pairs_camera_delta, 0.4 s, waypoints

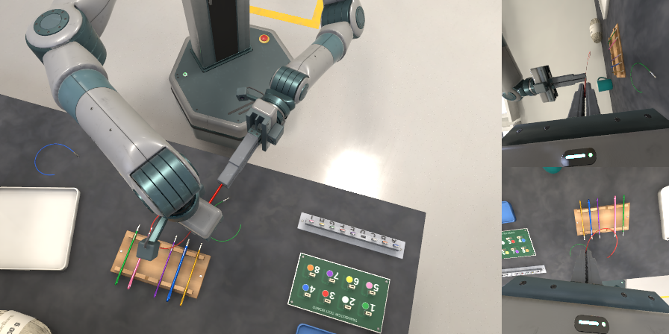R -110 112 762, 0 35 94, -85 -49 19, 2. L -51 26 802, -52 80 -30, 3 37 93, 4. Camera 1775, 0 -35 -94

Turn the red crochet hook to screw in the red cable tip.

R: position x=-1 y=+0 z=+0 rotation rx=+0.1 ry=+0.0 rz=+0.0 grip=-2 | L: position x=-1 y=+1 z=+1 rotation rx=-32.4 ry=+49.4 rz=-18.3 grip=-4
